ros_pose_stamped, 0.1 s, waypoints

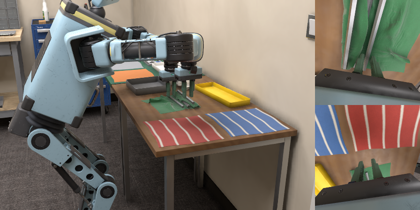R 472 -191 881, -1 0 -100, -99 -11 1, 23. L 479 52 811, 0 0 -100, -100 -7 0, 20. Base. Camera -106 -1612 1381, 28 90 -34, 95 -30 -1
right_pose: {position: {x: 0.4717, y: -0.1913, z: 0.8809}, orientation: {x: 0.745, y: -0.667, z: -0.004, w: 0.002}}
right_gripper: {position: 0.0232}
left_pose: {position: {x: 0.4792, y: 0.0519, z: 0.8110}, orientation: {x: -0.733, y: 0.681, z: -0.003, w: 0.000}}
left_gripper: {position: 0.0198}
base: {forward: 0.0000, left: 0.0000, turn_left: 0.000}

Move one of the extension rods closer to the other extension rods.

right_pose: {position: {x: 0.4722, y: -0.1918, z: 0.8807}, orientation: {x: 0.745, y: -0.667, z: -0.004, w: 0.002}}
left_pose: {position: {x: 0.4788, y: 0.0516, z: 0.8052}, orientation: {x: -0.733, y: 0.680, z: -0.003, w: 0.000}}
base: {forward: -0.0001, left: 0.0000, turn_left: 0.000}
